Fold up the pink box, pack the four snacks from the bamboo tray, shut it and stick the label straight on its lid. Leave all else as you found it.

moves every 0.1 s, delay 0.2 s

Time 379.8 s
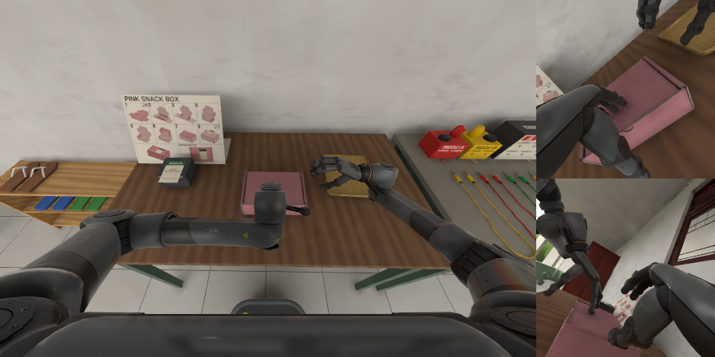C552 R548628346416555497446418517059t517509623i527584625m506585625r484585621e609597265 L509641326500600502500502400096t517513622i529393623m506394624r482393621e420598284 E500552

hold
R504490501500500498500t500499500 L497495501t500498501i499507502m500504501r500503500
R508479501500501496500 L493483501497500500500t500493502i499513502m500510501r501508500
R510479499500502490500 L478476502502500499500t500488501i499515501m500512500r501511499
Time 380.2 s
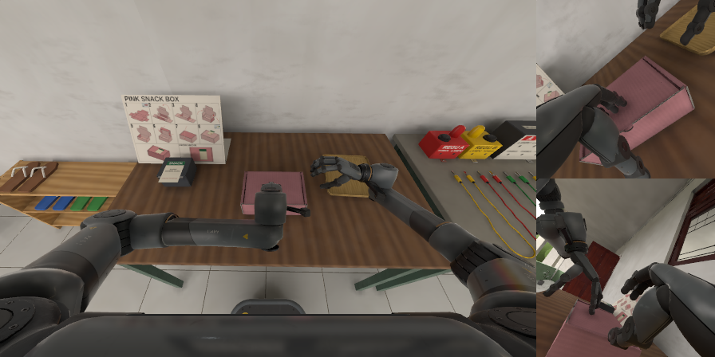C552 R548628346417555497445418517059t517509623i527584625m506585625r484585621e611596265 L509641326499600503500503400096t517513622i529394623m506393624r482393621e419598284 E500552

R509486495500503484500 L460477500506501499500t500487501i499511500m500511500r501510499e461483485
R507491494501504481500 L449483499508501500500i499510499m500512500r501511500e451478477
R505495495501504481500 L447488500509501500500i499511500m500512500r501513500e451475470
R505498496500504482500 L447491501510500500500t500496499i499511500m500512500r501512500e452472464
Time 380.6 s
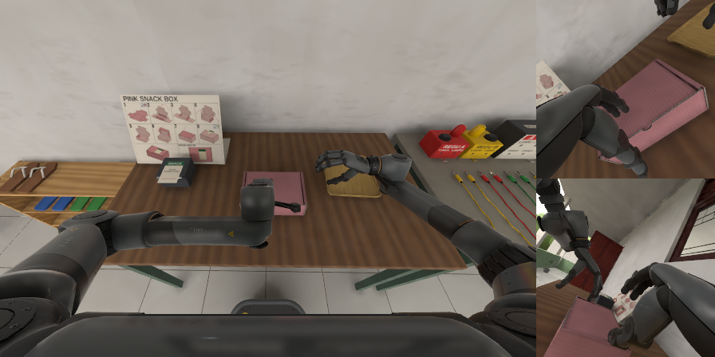C552 R553621345428569500432429519060t517508623i527584625m506585625r484585621e619586260 L497632326500600507499507400074t517499625i527411625m506407625r483406621e404592278 E500552

R506498497500503482500 L447492501510500500500t500491499i499512500m500512500r501512500e455467460
R506498496501503481500 L447493500510500500500t500490500i499507500m500512500r501512500e458462456
R506498496501504481500 L447495499510500500500t500490500i499506500m500505500r501507500e465458455
R506498495501504481500 L446499498511500500500t500489500m500505500r500505500e473455455
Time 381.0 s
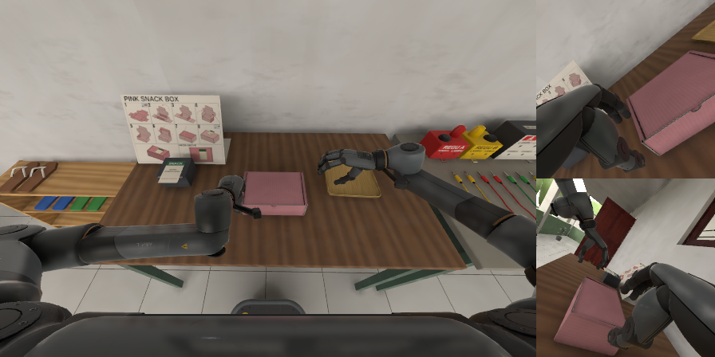C552 R556621343446584503418447522060t517508623i527584625m506585625r484585621e624578257 L477629327500598520499520402054t517493624i526424625m506421625r484420621e390582265 E500552

R505498496500503483500 L446503498512499500500t500494500i500501500m500501500r500503500e480455458
R503499498500502489500 L446504498513499500500t500493499i500506499m500505499e488455465
L447505498512499500500t500499500i500501500m500501500e493455473
L447505498512499500500t500497500i500501500m500501500
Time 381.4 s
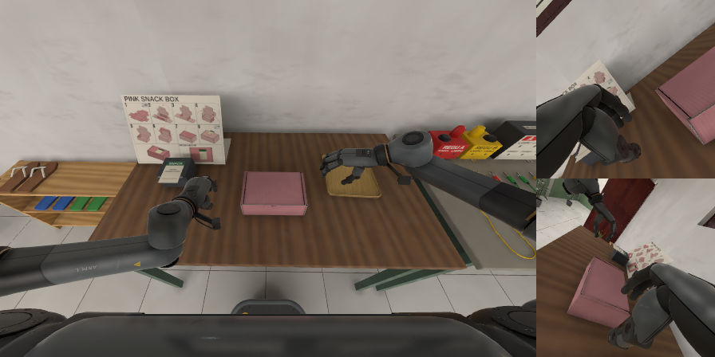C552 R559620342474596507407473526060t517508623i527584625m506585625r484585621e628565257 L452628327500593538499538407035t517481624i526429625m506429625r485429621e377559243 E500552

L447504499512499500500t501486497i500505498m500503499
L447504498512500500500t500498500i500499500m500499500
R500500500 L446504499512500499500
L448506502513499499500
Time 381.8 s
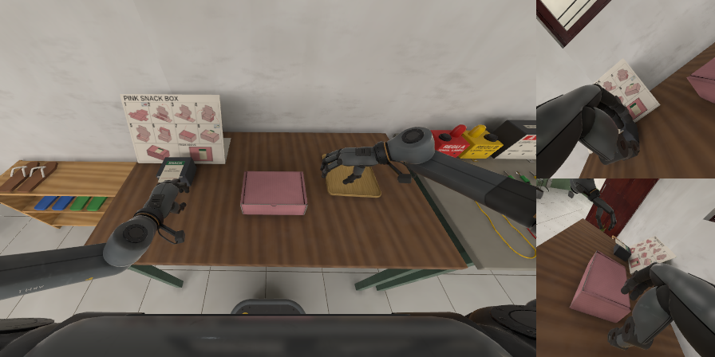C552 R559620342475597507407474527060t517508623i527584625m506585625r484585621e628564256 L429629326499584554500554416022t518472622i525434624m506432624r485430621e376543236 E500552

L452510507514499500500i500498500
L468520520514499500500i500499500
L485528532514500500500
L496527533512500500500
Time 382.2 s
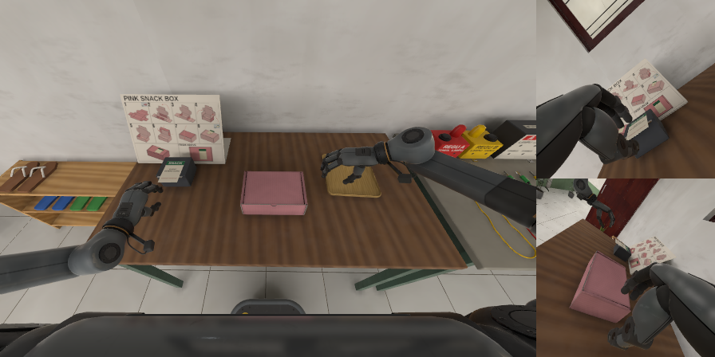C552 R559620342475597507407474527060t517508623i527584625m506585625r484585621e628564257 L407632329499572570500570428030t517476624i526430624m506430624r485430621e376548236 E500552

L499521526508499500500
L501510514504499500500
L501502504502500500500e502506506
hold
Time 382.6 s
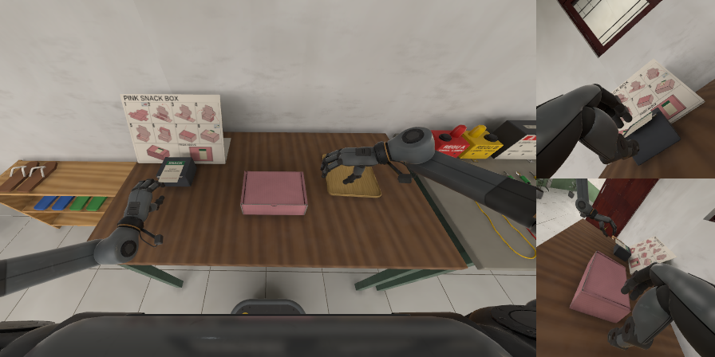C552 R559620342475597507407474527060t517508623i527584625m506585625r484585621e628564256 L405641340500561579501579439030t517476624i526430625m506430624r485430621e377565239 E500552

hold
L499503510500500500500
L499505520502500500500
L500504523
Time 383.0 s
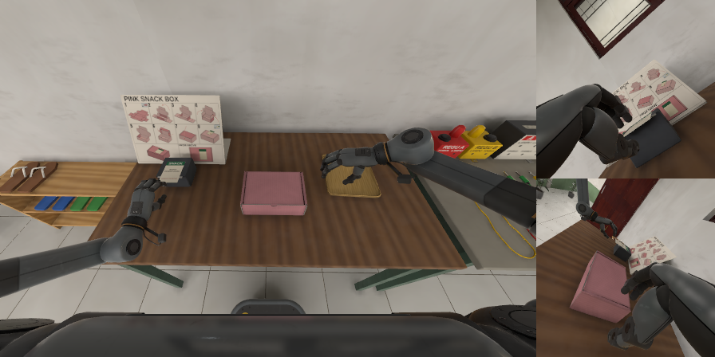C552 R559620342475597507407474527060t517508623i527584625m506585625r484585621e628565257 L405642342500559580501580441030t517476624i526430625m506430624r485430621e378568241 E500552

L500502521
L499500519
L500499517
L500500510
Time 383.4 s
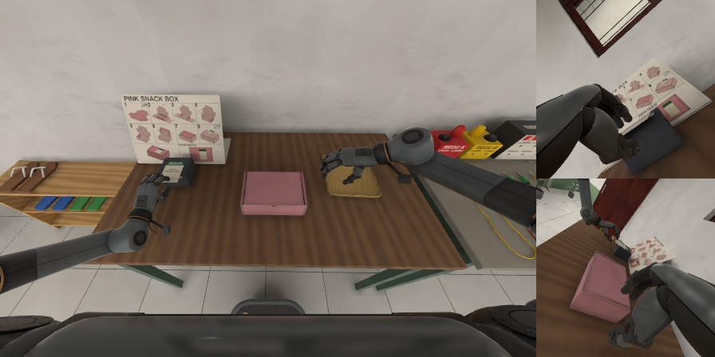C552 R559620342475597507407474527060t517508623i527584625m506585625r484585621e628565256 L405644350500558582500582442030t517476624i526430625m506430624r485430621e379573244 E500552

L500500504
hold
hold
hold
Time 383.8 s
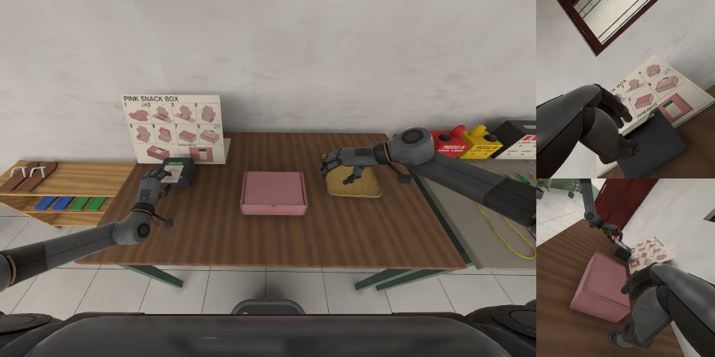C552 R559620342475597507407474527060t517508623i527584625m506585625r484585621e628565256 L405644355500558582501582442030t517476624i526430625m506430624r485430621e380574246 E500552

hold
Lt500495500i500505500m500505500r500505500
hold
Lt500495500i500505500m500505500r500505500
Lt500496500i500505500m500505500r500505500
Lt500496500i500505500m500505500r500505500
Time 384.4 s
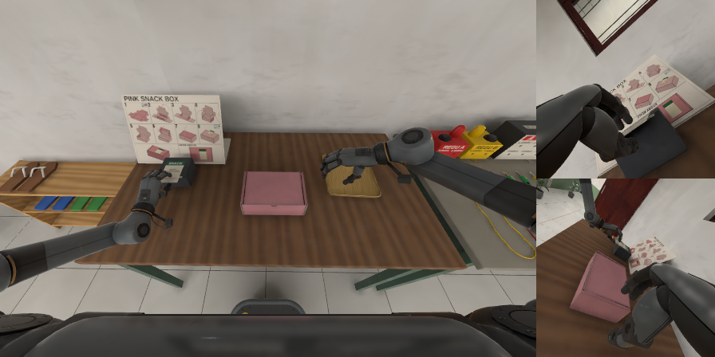C552 R559620342475597507407474527060t517508623i527584625m506585625r484585621e628565256 L405644355500558581501581442022t517472624i525434625m506434625r486434621e380574246 E500552

Lt500496500i500505500m500505500r500505500
Lt500496500i500505500m500505500r500505500
Lt500496500i500505500m500505500r500505500
Lt500495500i499505500m500505500r500505500
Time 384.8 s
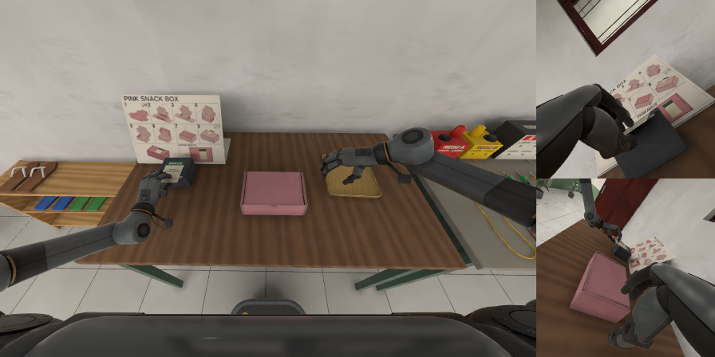C552 R559620342475597507407474527060t517508623i527584625m506585625r484585621e628565256 L405644355500558581501581442010t517467624i525441625m506441625r486441621e380574246 E500552

Lt500495500i499506500m500505500r500505500
Lt500499499i500502499m500501499r501506500
Lt500493497i500503498m500502498
Lt501487496i500506497m500504498
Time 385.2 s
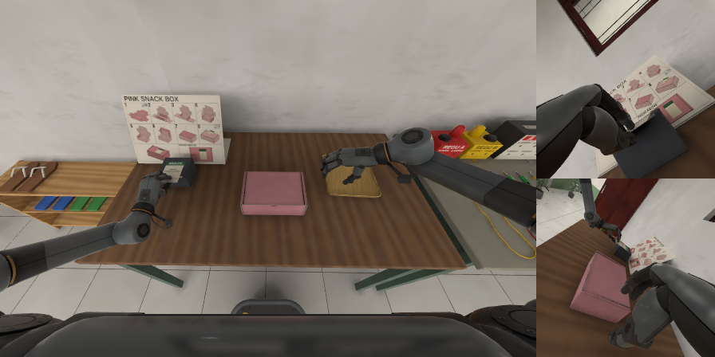C552 R559620342475597507407474527060t517508623i527584625m506585625r484585621e628565257 L405643355500558582501582442004t517465624i524445626m506444626r487446621e380574246 E500552

Lt502484495i499508497m500504498r500503498
Lt502486495r500504498
Li499508497m500506498r500505498
hold
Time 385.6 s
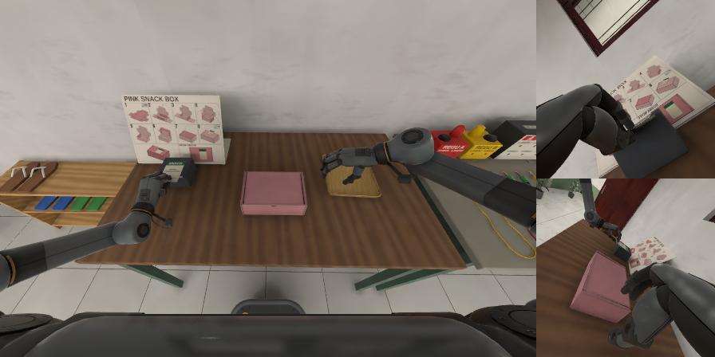C552 R559620342475597507407474527060t517508623i527584625m506585625r484585621e628565257 L405643355499557582500582443000t517461623i524446624m506444625r487447622e380574246 E500552

hold
L500498498
L500493496
L500489494
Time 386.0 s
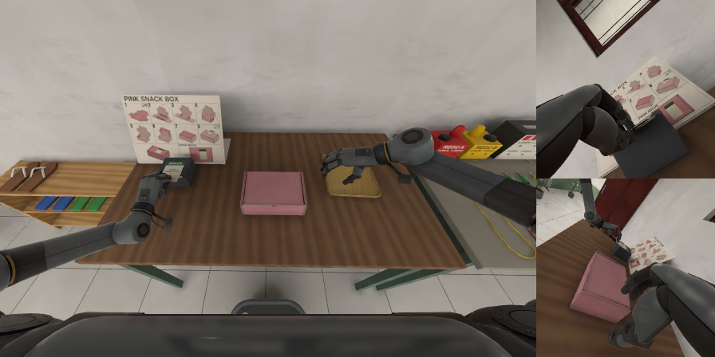C552 R559620342475597507407474527060t517508623i527584625m506585625r484585621e628565257 L405643355499557582500582443000t517461623i524446624m506445625r487448621e380574246 E500552

L501486491
L501482490
L500480490
L499478490
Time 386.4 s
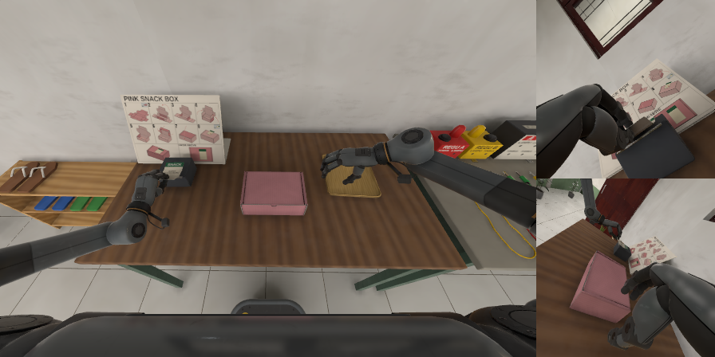C552 R559620342475597507407474527060t517508623i527584625m506585625r484585621e628565257 L405637352500558581501581442000t517459622i524447624m506447624r487452620e378568244 E500552

L500477488
L500475484
L500472479
L501471470
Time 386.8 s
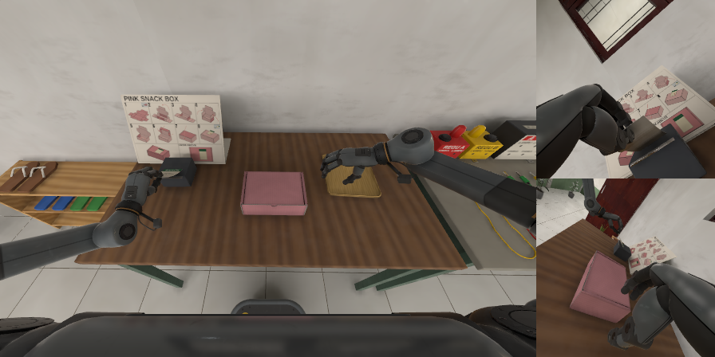C552 R559620342475597507407474527060t517508623i527584625m506585625r484585621e628565256 L405627346499558581501581442000t517459622i524447624m506447624r487452620e376557239 E500552

L504472464
L519478470
L536485481
L547492493501501500500
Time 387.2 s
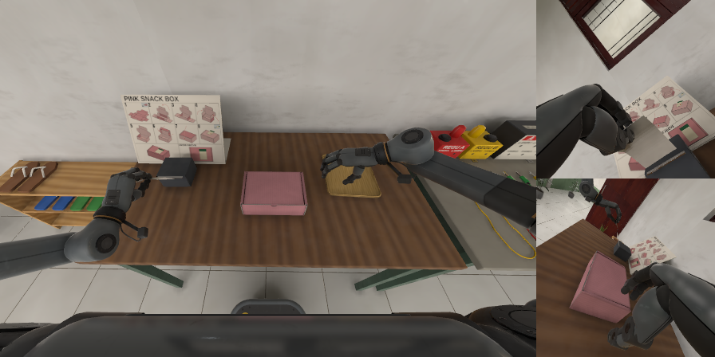C552 R559620342475597507407474527060t517508623i527584625m506585625r484585621e628565257 L406616335499558581501581442000t517459622i524447624m506447624r487452620e377543236 E500552

L552497501t501491497i499508497
L553499504
L553499503e499543510
L554499503e502547513
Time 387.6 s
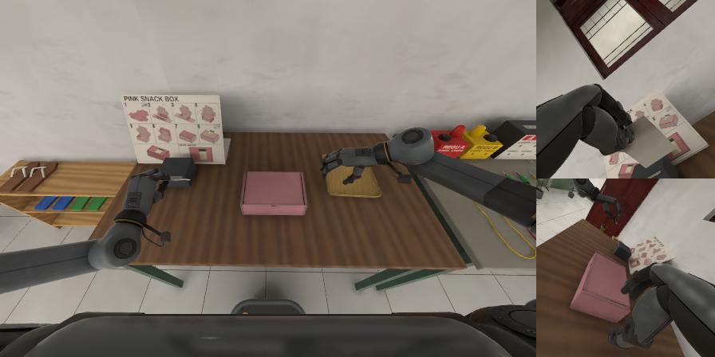C552 R559620342475597507407474527060t517508623i527584625m506585625r484585621e628565256 L427613332500558582500582442000t517459622i524447624m506447624r487452620e376546236 E500552

L554499503e507552514
L553499503e512554515
L553499503e518554518
L553499504m500504497e524553521
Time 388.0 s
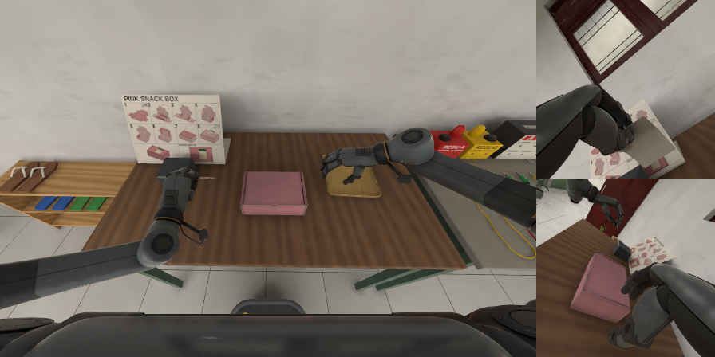C552 R559620342475597507407474527060t517508623i527584625m506585625r484585621e628565256 L450613333500558582500582442000t517459622i524447624m506447624r487452620e377566241 E500552

R498500500 L554500504e529551523
R487500504500499500500 L554499503e534546524
R473500509500498501500 L553499503500501500500e538541524
R460498513501497502500 L553499503e542537523
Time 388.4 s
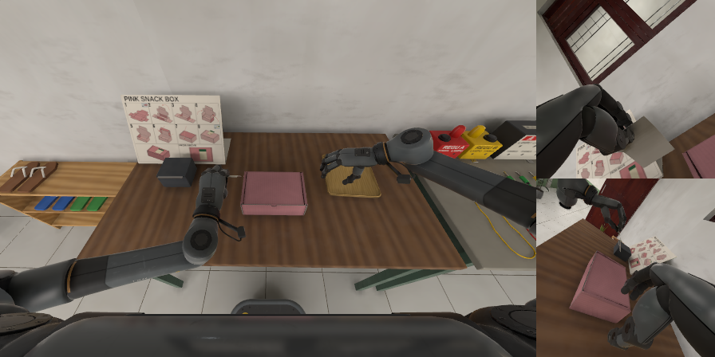C552 R559620342475597507407474527060t517508623i527584625m506585625r484585621e628565257 L473613335500558582500582442000t517459622i524447624m506447624r487452620e387589250 E500552

R452499515501496502500 L553500504e545532523
R448498516501495502500 L552500504e546526521
R448498516500496502500 L549504503e545521518
R448498516500496503500 L535516503e533514511
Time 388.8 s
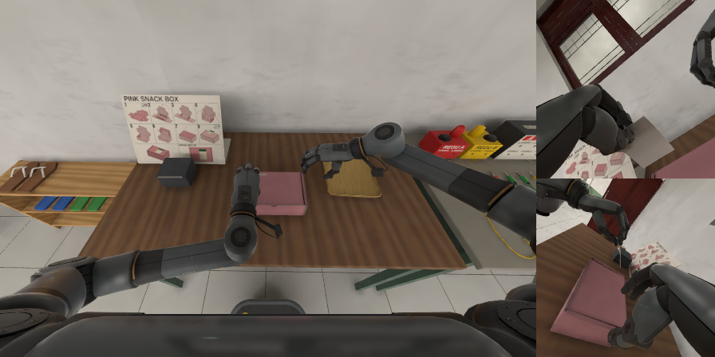C552 R538620348472596506406471521060t517508623i527584625m506585625r484585621e620572270 L498613337500558582500582442000t517459622i524447624m506447624r487452620e411609262 E500552

R448498516501496503500 L521527503
R448499516501496502500 L508531503
R449499515501496502500 L501530502
R456498513501497502500 L499526500
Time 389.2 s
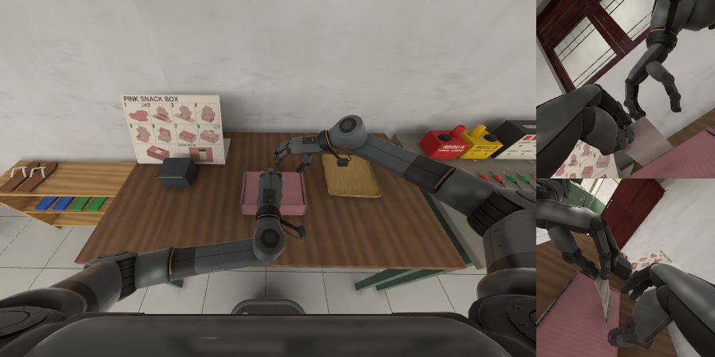C552 R515619355468595504406468515060t517508623i527584625m506585625r484585621e607577285 L509622338500558582500582442000t517459622i524447624m506447624r487452620e421613265 E500552

R466498510501498502500 L500520498
R482499506501499501500 L500517498
L500514498
L500509498
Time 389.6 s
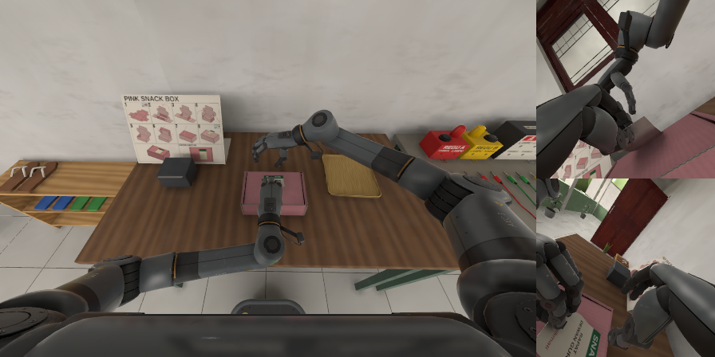C552 R501619359466594503406466511060t517508623i527584625m506585625r484585621e597578292 L509632338500558582500582442000t517459622i524447624m506447624r487452620e422615263 E500552

hold
L500500500
hold
R500502499
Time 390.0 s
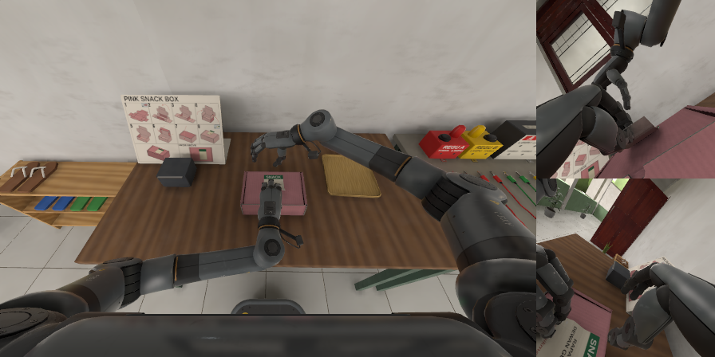C552 R501619360466594504407466511060t517508623i527584625m506585625r484585621e596578293 L509634338500558582500582442000t517459622i524447624m506447624r487452620e422615263 E500552

R500510498
R499519497
R499527497
R500530497
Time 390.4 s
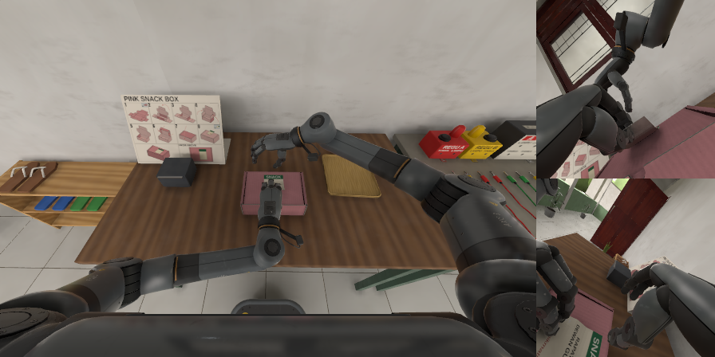C552 R500623359466594504407466511060t517508623i527584625m506585625r484585621e596580292 L509634338500558582500582442000t517459622i524447624m506447624r487452620e422615263 E500552

R500526497
R500520498500499500500
R500515499
R500513500
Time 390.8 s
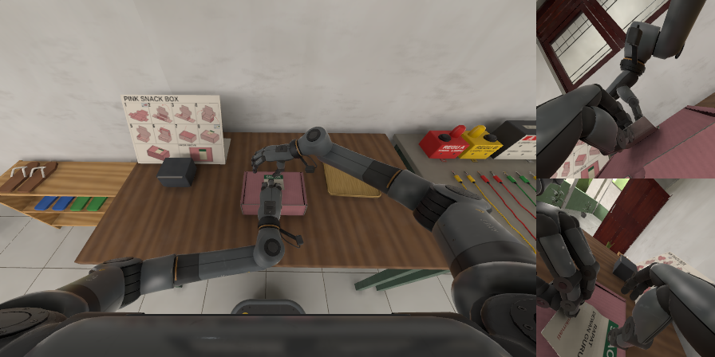C552 R500634358466594503407466510060t517508623i527584625m506585625r484585621e594586290 L509634338500558582500582442000t517459622i524447624m506447624r487452620e422615263 E500552

R500508500
hold
hold
R500506500t499499501 Lt502491497i499509496m500504498
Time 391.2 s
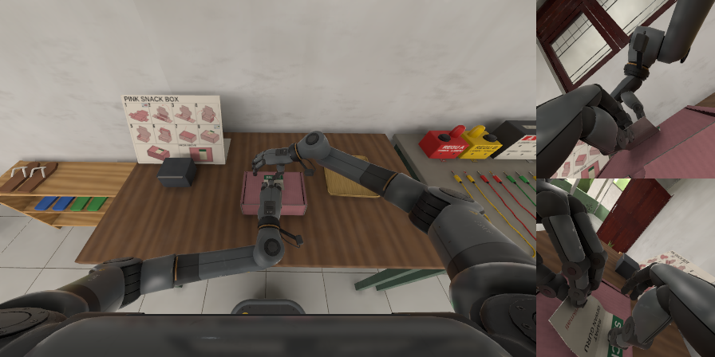C552 R500636358466594503406466510059t517509623i527584625m506585625r484585621e593587290 L509634338500558582500582442000t517459622i524447624m506447623r487452620e422615263 E500552

R500507500
R500509500
R500510500
R500511500
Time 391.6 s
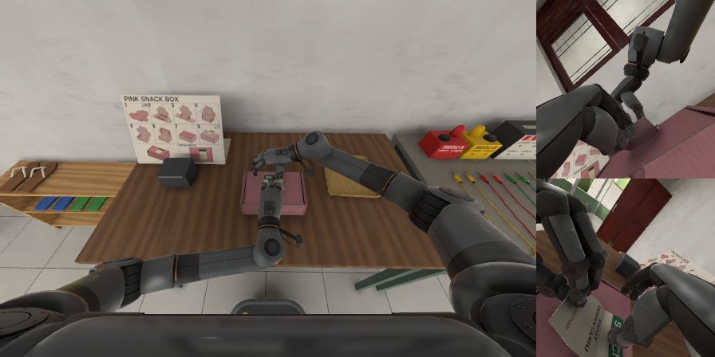C552 R500636358467594503406467510059t517510624i527584625m506585625r484585621e593587291 L509634338500558582500582442000t517460622i524448624m506447623r487452620e422615263 E500552

Rt499497500
hold
R499511500
Rt498496500
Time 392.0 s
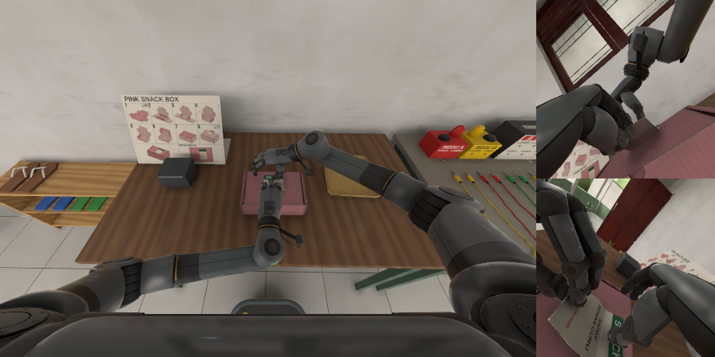C552 R500636359467594503406467510058t517510624i527584625m506585625r484585621e593586291 L509634338500558582500582442000t517460622i524448624m506447623r487452620e422615263 E500552

hold
R500512500
Rt498496501
hold
Rt498495500
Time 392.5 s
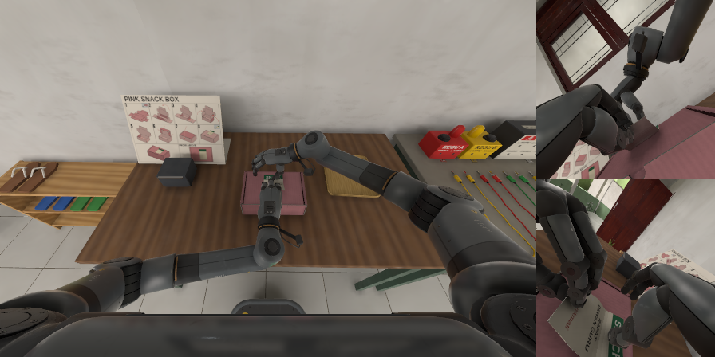C552 R500636359468595503406467510058t517510623i527584625m506585625r484585621e593586291 L509634339500558582500582442000t517460622i524448624m506447623r487452620e422615263 E500552

hold
Rt497494500 Lt502493498i500506498m500503499
Rt497494500 Lt501498499i500502499m500501499
Lt500501500i500499500m500499500r500499500
R500512500t497494500 Lt500501500m500498500r500498500
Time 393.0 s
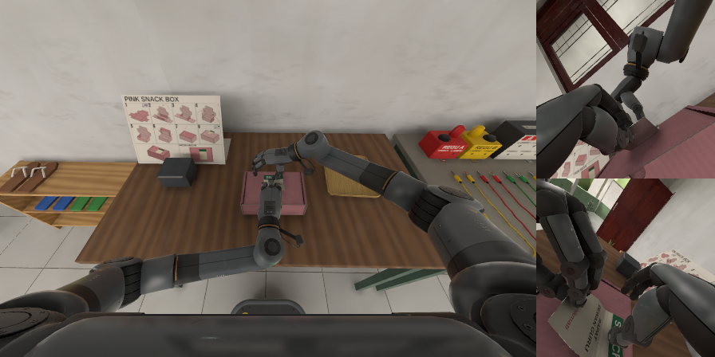C552 R500636359468595503406468511058t517510624i527584625m506585625r484585621e593586291 L509634339500557582500582443000t517460622i524447624m506447624r487452620e422615263 E500552

Rt497493500 Lt500501500i500498500m500497500r500497500
Lt500502500i500497500m500497500r500497500
Lt500506500i501492500m500493500r499493500
Rt498493499 Lt500510500i501491501m500492501r499486501
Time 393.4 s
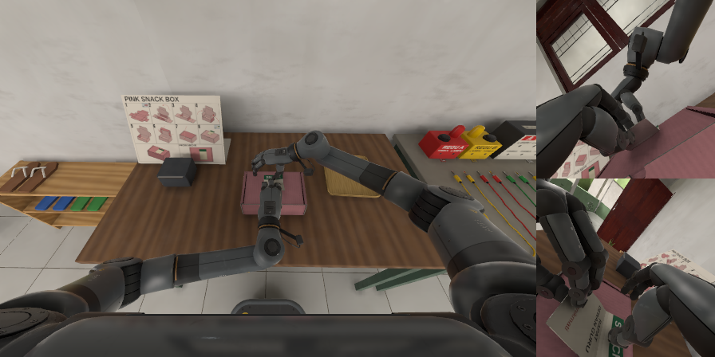C552 R500636359468595503406467510059t517509624i527584625m506585625r484585621e593586291 L509634338500557582500582443001t517463623i524446624m506445623r487450620e422615263 E500552

Lt500510500i501492501m500493501
Lt500508500
Lt500505500r500497500
hold
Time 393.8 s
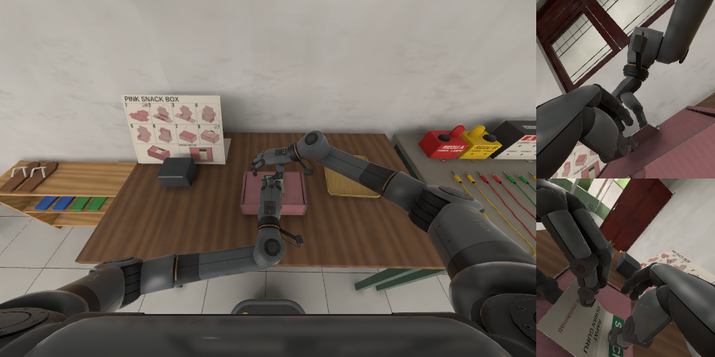C552 R500636358468595503406467510059t517509623i527584625m506585625r484585621e593586291 L509634338500557582500582443022t517474623i525436625m506436624r486436621e422615263 E500552

Rt498493500 L500500500
Lt499500500e498498503
L500500498t499498500
L500500496
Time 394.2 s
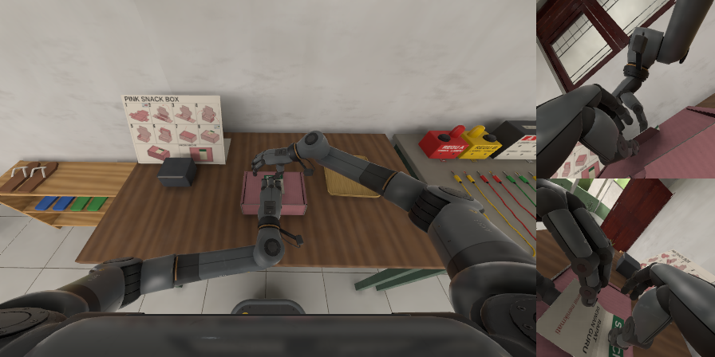C552 R500636358468595503406467511059t517509623i527584625m506585625r484585621e593586291 L509634338500557582500582443025t517477623i525435625m506435624r486435621e422615264 E500552

L500500492t500497500
L500499489
L500498486t499498500
Rt495493500 L500495480t499498500
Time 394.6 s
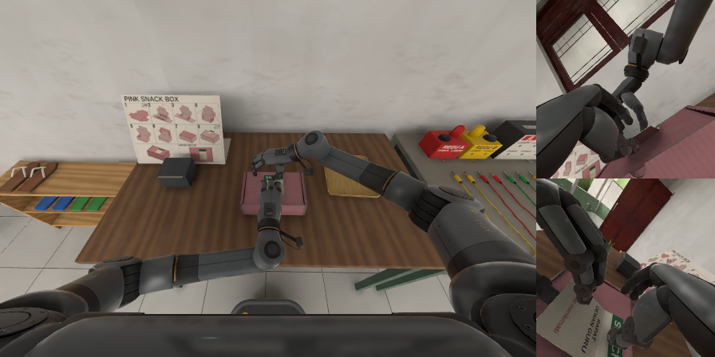C552 R500636358468595503406467511059t518509623i527584625m506585625r484585621e593586291 L509634336500557582500582443023t517474624i525435625m506435624r486435621e422615263 E500552

R501511501 L499492475
Rt491492500 L488486475496500500500
Rt491492500 L474483483493500500500t500499500
L462481492491500500500e462482489
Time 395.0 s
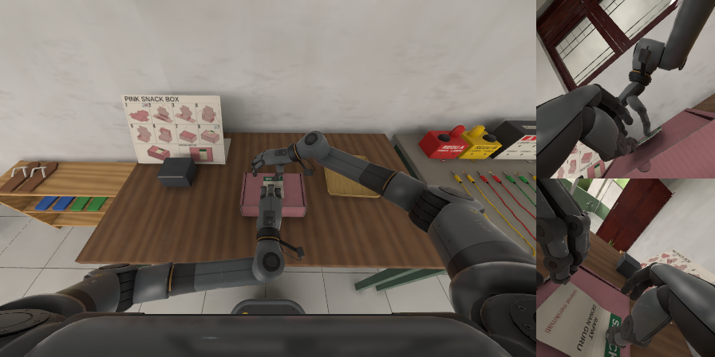C551 R500636358467594503406467511059t519509624i527584625m506585625r484585621e593586292 L507630327501559581500581441021t516473624i525435625m506435624r486435621e418615259 E500552

Rt491492499 L456482498491500500500e456473490
Rt491492499 L452487505492501500500e454466489
L451493511494502501500e453459487
Rt490492499 L450496515495503501500e456452487
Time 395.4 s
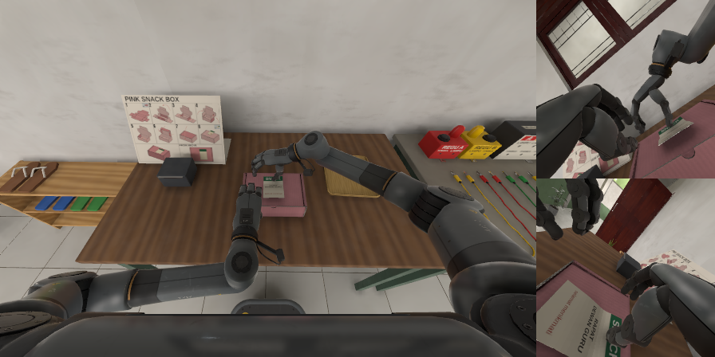C551 R500636358467594503406467511060t519509624i527584625m506585625r484585621e593587292 L492623323501567574499574433020t516472624i525435625m506435624r486435621e405609255 E500552

L450497517495503500500e460446487
R503513504 L450498516495503500500e466442486
Rt490492498 L452499516495502501500e474443487
R503512504 L460499514495502501500
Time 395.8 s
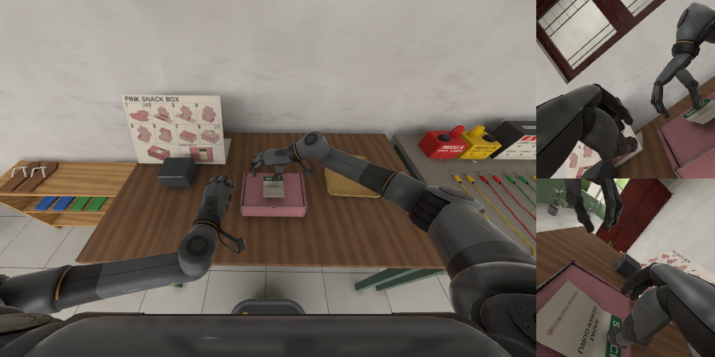C551 R500636358467594503406467511060t518509624i527584625m506585625r484585621e593586292 L470621328504573568496568427020t516472624i525435625m506435624r486435621e386588250 E500552

Rt489492498 L470499512496502500500
L483500508
R502512504
Rt492491499
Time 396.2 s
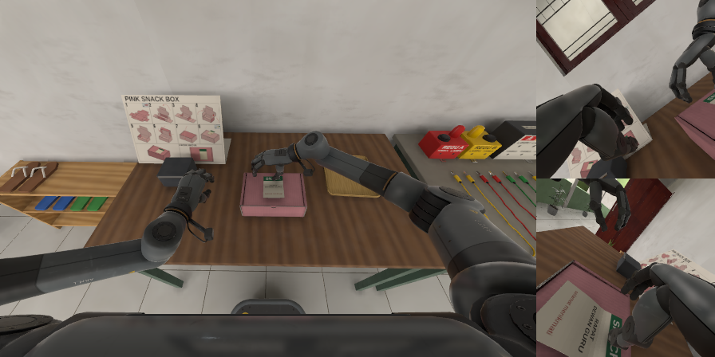C551 R500636358467594503406467511059t516509623i527584625m506585625r484585621e593586291 L455620332506577564493564424020t516472624i525435625m506435624r486435621e378566244 E500552

hold
Rt495491499 L500502503
Rt497492499
Rt498492500 L500502503
